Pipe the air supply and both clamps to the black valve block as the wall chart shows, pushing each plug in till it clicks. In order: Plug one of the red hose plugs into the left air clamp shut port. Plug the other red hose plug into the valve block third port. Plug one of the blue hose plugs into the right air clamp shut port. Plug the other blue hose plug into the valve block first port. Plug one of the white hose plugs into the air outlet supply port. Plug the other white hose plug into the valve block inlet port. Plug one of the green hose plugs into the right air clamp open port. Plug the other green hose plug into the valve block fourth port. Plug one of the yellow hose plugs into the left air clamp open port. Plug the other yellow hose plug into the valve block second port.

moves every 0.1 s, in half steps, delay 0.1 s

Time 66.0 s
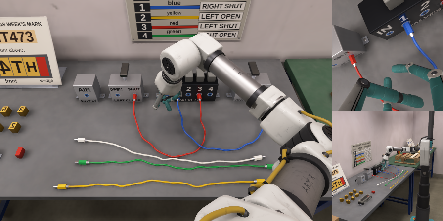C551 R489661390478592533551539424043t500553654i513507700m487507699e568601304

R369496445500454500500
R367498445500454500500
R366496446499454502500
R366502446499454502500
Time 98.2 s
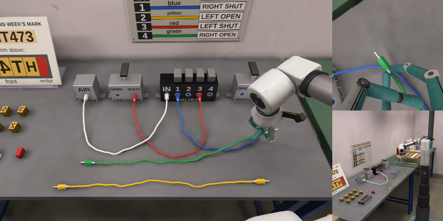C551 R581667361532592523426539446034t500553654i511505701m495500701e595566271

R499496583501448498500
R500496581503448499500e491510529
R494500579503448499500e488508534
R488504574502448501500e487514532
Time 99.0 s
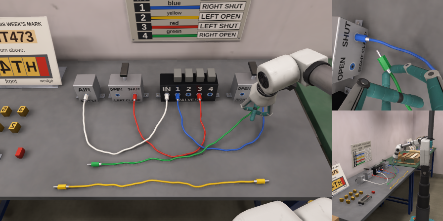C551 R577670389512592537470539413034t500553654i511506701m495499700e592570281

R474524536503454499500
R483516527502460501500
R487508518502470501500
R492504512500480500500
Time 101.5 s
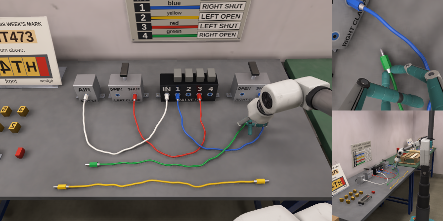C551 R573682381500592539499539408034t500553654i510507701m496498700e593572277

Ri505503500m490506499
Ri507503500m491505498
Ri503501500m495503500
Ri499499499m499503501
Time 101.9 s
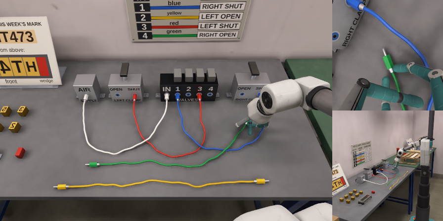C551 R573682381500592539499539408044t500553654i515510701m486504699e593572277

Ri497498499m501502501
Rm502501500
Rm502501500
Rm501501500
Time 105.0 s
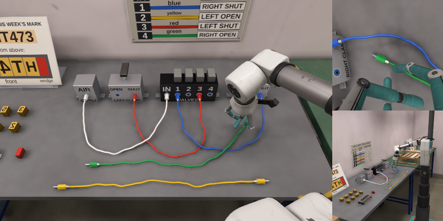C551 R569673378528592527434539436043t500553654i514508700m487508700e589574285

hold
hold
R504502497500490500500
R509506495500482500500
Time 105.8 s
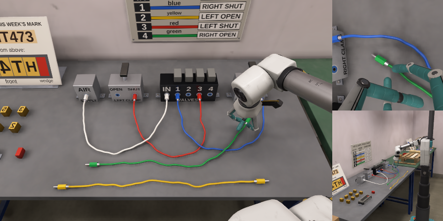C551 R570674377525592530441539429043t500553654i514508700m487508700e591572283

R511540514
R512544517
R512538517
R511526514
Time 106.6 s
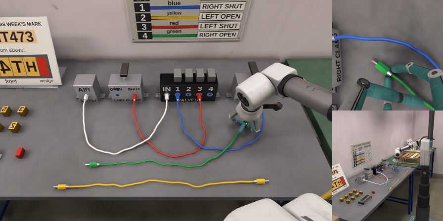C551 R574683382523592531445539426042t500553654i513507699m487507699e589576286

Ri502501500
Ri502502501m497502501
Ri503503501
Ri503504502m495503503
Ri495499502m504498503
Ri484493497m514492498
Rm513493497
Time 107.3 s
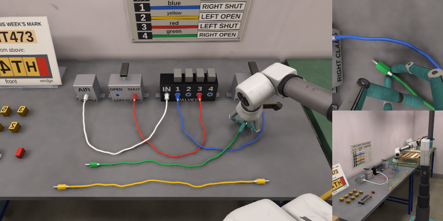C551 R574683382523592532445539426042t500553654i513507699m488507699e589576286

Ri491497498m508499498
Ri492501499m507503499
Rm507504499
Ri493501499m507504499
hold
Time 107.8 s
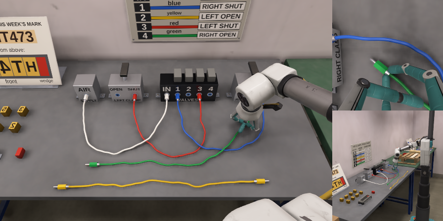C551 R574684382523592532445539426035t500553654i508503700m491502700e589576286

Rm506504499
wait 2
R499480497500498500500
R503458499500494500500
R511432505500482500500
R516422512500470500500i493497498m509497498
R526436521500462500500m510495498
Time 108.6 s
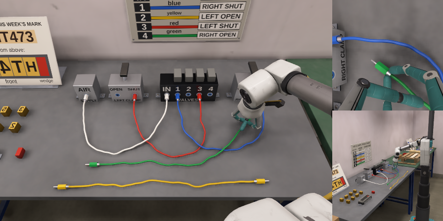C551 R575679383522592532448539424036t500553654i508505701m490505701e590574284

R529462527500456500500m511494498
R531482532500456500500i492499497
R523492535502454501500i491499497m510498498
R500500538503454499500
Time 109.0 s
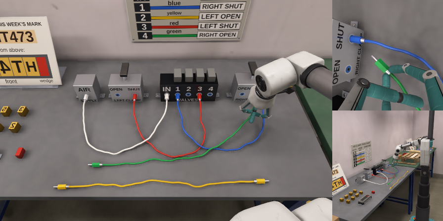C551 R579672387514592536466538414035t500553654i509504701m492501702e592572281

R475506539503456499500
R460512534503460499500
R457514526502468501500e486512529
R466510517502476501500e490510522
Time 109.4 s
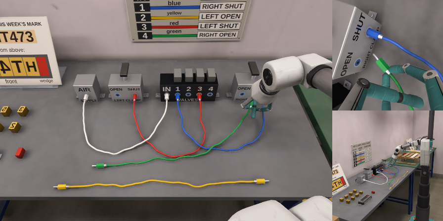C551 R578672393506592538485539409035t500553654i509504701m492501702e590574283

R478504510502484501500
R488500503500490500500
hold
R496498498
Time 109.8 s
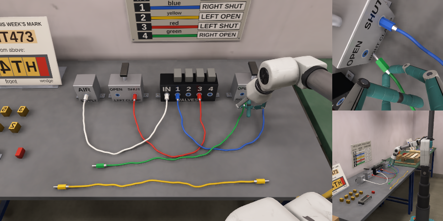C551 R573675396501592539498539408035t500553654i509504701m492501702e589575286

hold
hold
hold
R499496502501490498500
R501496507501480498500
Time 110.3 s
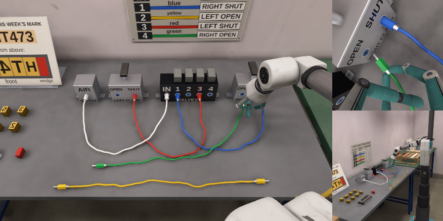C551 R573675396500592539499539408035t500553654i509504701m492501702e589575286

R503496512500470500500
R502496514500470500500
R502494514502476501500
R500496513
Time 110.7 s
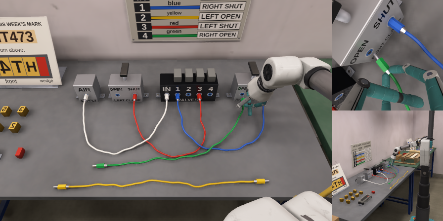C551 R573675398495592539511539409035t500553654i509504701m492501702e588576287

R499496511
R498496510
R500494509
R501490507
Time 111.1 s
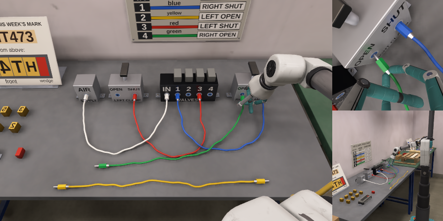C551 R573675400493592539516540410035t500553654i509504701m492501702e588577288

R505488509
R504488511
R503488517
R500488524
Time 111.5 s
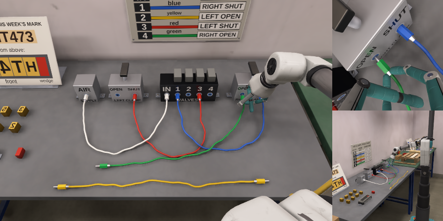C551 R574674402493592539516539409036t500553654i508507701m491504703e587577289

R497486530
R496486533
R494488532
R495486535i494490497m511490496
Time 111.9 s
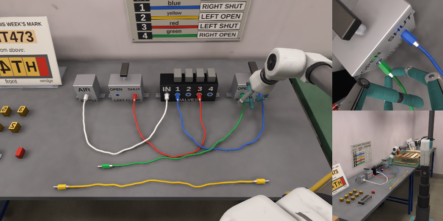C551 R574673404493592538516539409041t500553654i507512701m490509704e585578292

R494486537i496487497m512487495
R494488537i494487497m513488495
hold
R494492526
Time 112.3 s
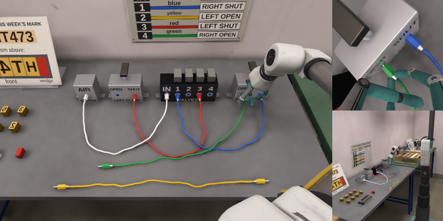C551 R574672407493593537516538409048t500553654i506518701m488515704e584579295

R495498506
R495504487
R496508476
R498510471
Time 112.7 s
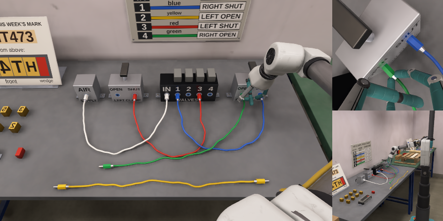C551 R574672407493592537516538409046t500553654i507516701m489513704e584579295

R497508472
R495504478i491496497m512497496
R497500483i490501497m510502497
Ri489503498m508504498
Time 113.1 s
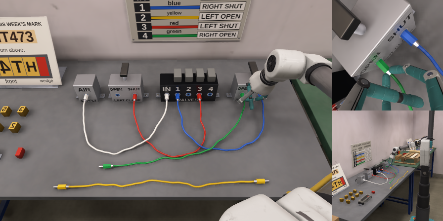C551 R574674404493592539516540410035t500553654i509504700m492501702e586578291

hold
Rm507504499
hold
hold
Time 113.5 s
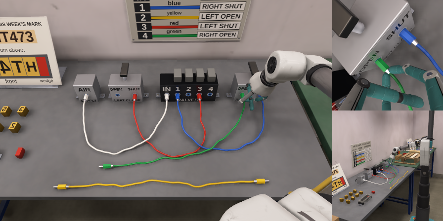C551 R574674403493592540516540410034t500553654i508504701m492501702e587578290

Ri507504500m493504500
R497500492i511505500m490506500
Ri514506500m488506499
Ri504501500m497502499
Ri496498499m503500498
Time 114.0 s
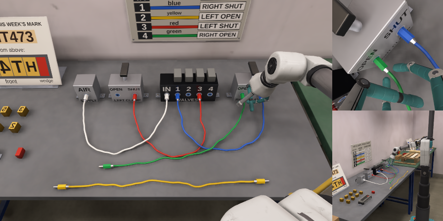C551 R574674403493592539516540410048t500553654i518510701m483507702e587578289

hold
Ri496498499m503500499
hold
Ri499500500
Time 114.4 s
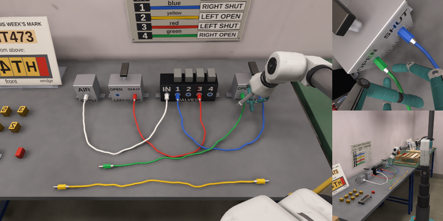C551 R574674403493592539516540410044t500553654i514508700m486507700e587578289

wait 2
R497476496498496499500
R498458495498490499500
R496440489500478500500
R492438479500466500500
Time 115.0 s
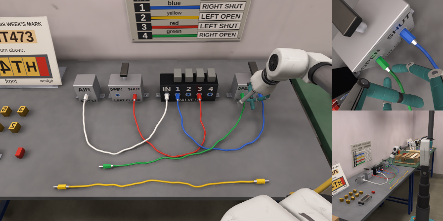C551 R574671402492592538519539410043t500553654i514508700m486507700e587577289

R479442470500456500500
R463452461500452500500
R441468451500450500500
R421478443500450500500
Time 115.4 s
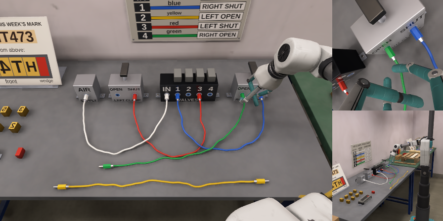C551 R571663399485592536536539415043t500553654i514508700m486507700e589574285

R402488436500452500500
R388494432500456500500
R380496431499460502500
R377496432499464502500
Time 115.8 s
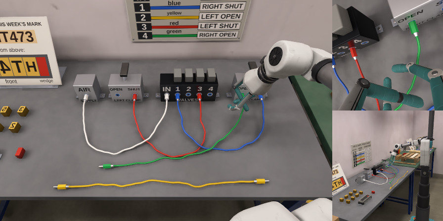C551 R554661388475592530559539430043t500553654i514508700m486507700e591572281

R374496435499466502500
R373498436498468499500
R373498436498470499500e495504511
R373498436500472500500e492504516
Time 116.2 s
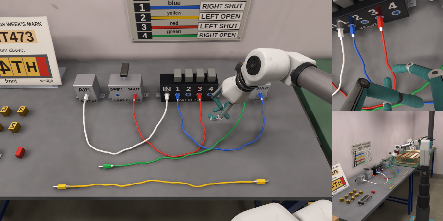C551 R534661377470592525571539442043t500553654i514508700m486507700e592572280

R375496437499472502500e491506520
R372496438499472502500
R374496439499472502500
R371498440500472500500
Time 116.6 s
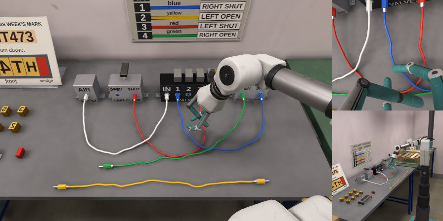C551 R517661369467592521579539452043t500553654i514508700m486507700e590573283

R372498438500472500500
R372502438500470500500
R374508439498470499500
R376516440498468499500
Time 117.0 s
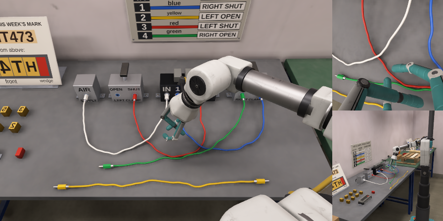C551 R494661358464592515586539467043t500553654i514508700m486507700e587577290

R375524442500466500500e452536561
R378532441500464500500e447538561
R379538442500460500500e439540564
R386540442500458500500
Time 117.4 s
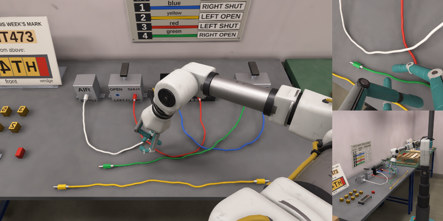C551 R474666349462592507591539483043t500553654i514508700m486507700e579583300

R406536452500460500500
R429528463500466500500
R452518475500474500500
R466510482500482500500
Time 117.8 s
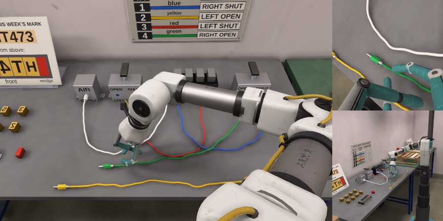C551 R459671341462592499592538503043t500553654i514508700m486507700e569589310

R479504488
hold
hold
hold
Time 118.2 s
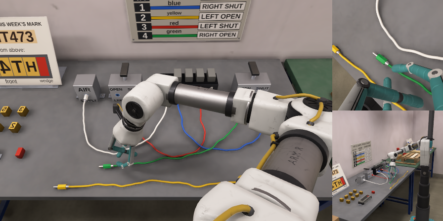C551 R456673339462592496592538508043t500553654i514508700m486507700e566591312

hold
R488518497500504500500
R479538497500508500500
R471552495500508500500
R471552495
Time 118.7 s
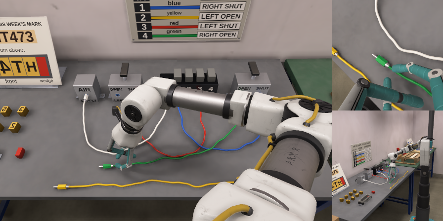C551 R454676339461592497592539506043t500553654i514508700m486507700e565593312

R473540496
R478528496
R484516497
R486510496
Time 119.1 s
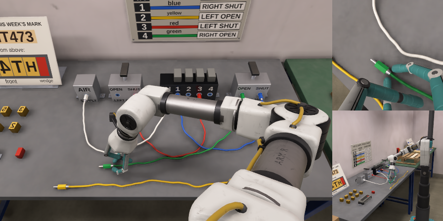C551 R451682339461592498592539505043t500553654i514508700m486507700e561597314

hold
Rm500501500
hold
Ri501502501m499502500
Rm499503500
Ri502503501m498504501
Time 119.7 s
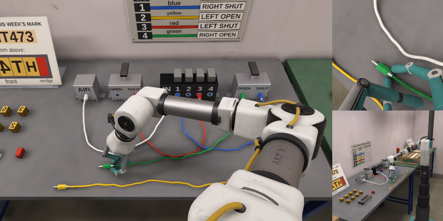C551 R449683339461592498592539505042t500553654i513507699m487507699e560598314

Ri483491496m517492496
hold
Ri487493497m513493497
Ri488499497m511499497
Ri488501497m511501497
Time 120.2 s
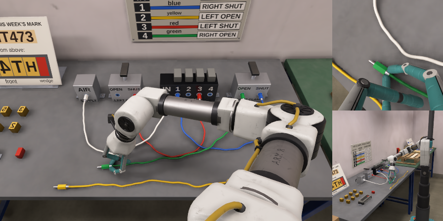C551 R449684339461592498592539505034t500553654i508501699m491502699e560598314

hold
hold
hold
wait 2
R501478498500504500500
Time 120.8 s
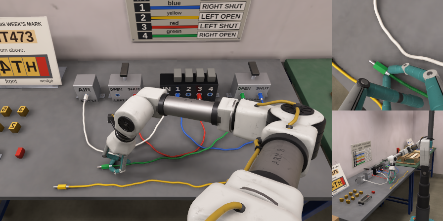C551 R449684339461592498592539505034t500553654i508502699m491503699e560598314

R504456500500508500500
R518434508500520500500
R536428517500532500500
R557432529500542500500
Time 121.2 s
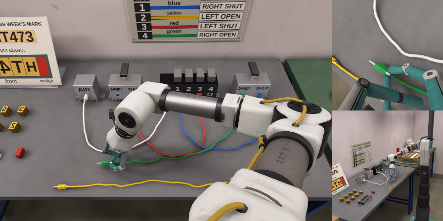C551 R451677340461592500592539499035t500553654i508503700m491504699e561596314

R574440539500548500500
R590456544500548500500
R602468550500548500500e568452444
R612480552500546500500
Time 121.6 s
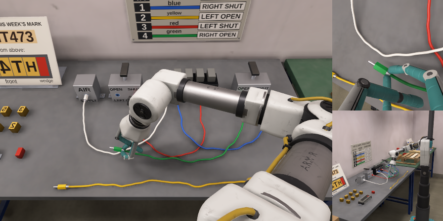C551 R463669347462592510589539475035t500553654i508503700m491504699e570589308

R616488554500544500500
R618494555501540498500
R618496555501540498500
R620498556501538498500
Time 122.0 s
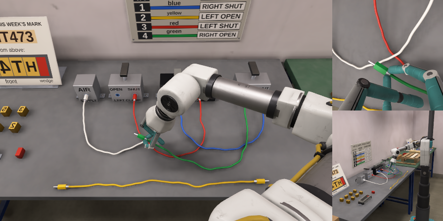C551 R480667355465592518581539457035t500553654i508503700m491504699e580583299

R620498556500538500500
R619498558500538500500
R619496558500538500500
R616496559501540498500
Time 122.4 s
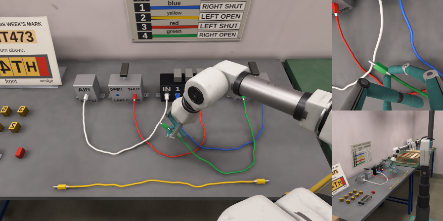C551 R502667366471592525569539439035t500553654i508503700m491504699e586579291

R615498560501540498500
R612498563501542498500
R608498566503544499500
R598502564503548499500
